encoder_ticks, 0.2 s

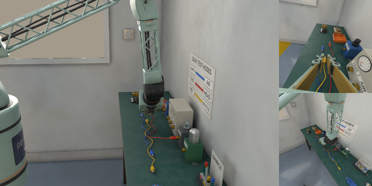R joints -16 62 112 -77 -48 8, 704 448 78, 3 76 -65, 100 -3 1, 14. Torso joints 265. Base. Camera 506 -1045 708, 9 94 -32, 100 -10 1
1865,2752,3318,1168,1503,2137,14,265,0,0,2048

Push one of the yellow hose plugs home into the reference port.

1867,2755,3319,1169,1502,2133,14,265,0,0,2048
